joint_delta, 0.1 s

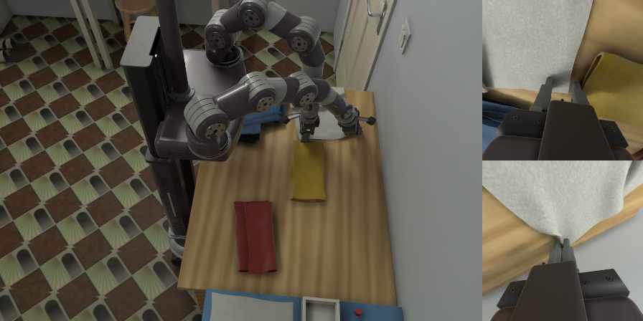R joints -33 82 18 41 -11 7 -128, 587 147 832, 46 27 -85, 5 94 33, 6. L joints -16 46 52 77 -24 7 46, 377 114 814, -1 6 -100, 11 -99 -6, 39. Torso joints 825. Base. Camera 239 -931 2140, -6 56 -83, 100 10 -1

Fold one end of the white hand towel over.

R500500499500501500499501 L501504499498501499499493 B500500500
